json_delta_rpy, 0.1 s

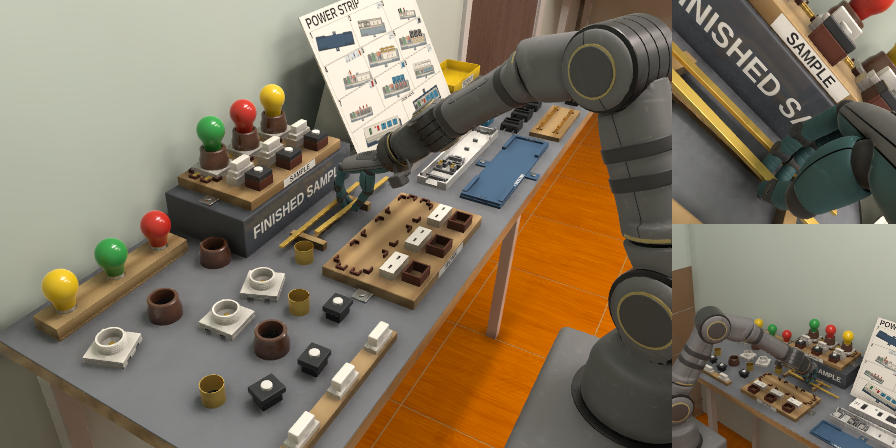R 552 -151 24, 16 0 -99, 99 0 16, 4, tips 13 31 104, 20 48 105, 5 47 105. Base. Camera 92 645 578, 44 -71 -54, -85 -52 0

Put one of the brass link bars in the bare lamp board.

{"arm": {"position": {"x": -11.8, "y": 8.0, "z": 7.0}, "rotation": {"roll": 0.2, "pitch": 0.7, "yaw": 0.0}, "grip": 0.00}}
